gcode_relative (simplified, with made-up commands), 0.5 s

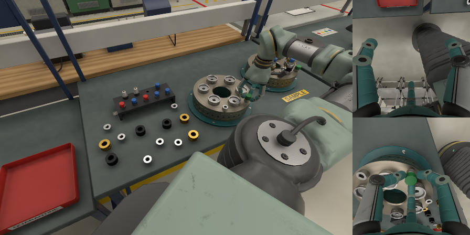R 151 -697 102, 0 0 -100, -4 100 0, 26, tips 0 -21 146, 18 11 146, -17 11 146. L 355 127 364, 0 0 -100, 0 -100 0, 142, tips 0 82 147, 71 -41 147, -71 -41 147. Base. Head -53 49. Camera 71 -65 590, 40 -53 -75, -80 -60 0

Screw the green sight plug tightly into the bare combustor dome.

T1 G91 G1 X0.3 Y-0.8 Z0.4 A0.1 B-0.1 C60.9 S24.7
